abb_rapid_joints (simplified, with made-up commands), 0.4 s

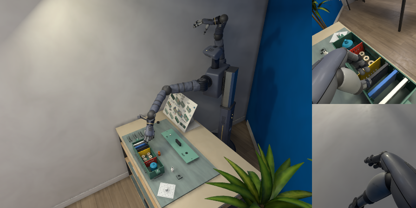R joints 163 12 -53 74 87 -104 36, 223 8 826, 68 7 -73, 59 54 60, 96, tips 15 -12 123, 21 106 124, 4 106 125, -13 107 122, -28 104 102. L joints 88 39 106 65 -104 -33 46, 244 884 137, 25 29 -92, 73 -68 -2, 13, tips 15 -33 124, 24 -61 125, 7 -62 126, -10 -41 60, -22 -40 55. Torso joints 697. Base. Camera -627 1666 1219, 56 -63 -53, -78 -62 -10
T_ROB_R: MoveAbsJ [162.7,12.4,-53.3,73.8,87.4,-103.9,36.2], v10, fine, tool0;
T_ROB_R: g_MoveTo 96.0;
T_ROB_R: Set_thumb [14.9,-12.1,123.1];
T_ROB_R: Set_index [21.1,105.6,124.2];
T_ROB_R: Set_middle [3.9,106.3,125.3];
T_ROB_R: Set_ring [-12.5,106.7,121.6];
T_ROB_R: Set_little [-28.1,104.4,102.2];
T_ROB_L: MoveAbsJ [88.3,39.3,106.4,64.8,-104.0,-32.7,46.3], v10, fine, tool0;
T_ROB_L: g_MoveTo 13.4;
T_ROB_L: Set_thumb [14.9,-32.8,124.4];
T_ROB_L: Set_index [23.8,-60.6,124.9];
T_ROB_L: Set_middle [6.9,-61.6,125.7];
T_ROB_L: Set_ring [-9.9,-41.2,60.4];
T_ROB_L: Set_little [-21.9,-39.8,54.8];
Set_torso [696.7];
Set_base [0.0,0.0,0.0];

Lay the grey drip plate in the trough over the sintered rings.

T_ROB_R: MoveAbsJ [162.8,12.4,-53.4,73.2,87.5,-103.8,35.7], v10, fine, tool0;
T_ROB_L: MoveAbsJ [111.6,43.7,111.3,75.8,-80.3,-23.1,-13.0], v300, fine, tool0;
T_ROB_L: g_MoveTo 14.1;
T_ROB_L: Set_thumb [15.0,-32.9,124.5];
T_ROB_L: Set_index [23.9,-61.6,125.9];
T_ROB_L: Set_middle [6.8,-61.7,125.7];
T_ROB_L: Set_ring [-9.9,-40.1,65.0];
T_ROB_L: Set_little [-21.1,-39.1,59.5];
Set_torso [694.0];
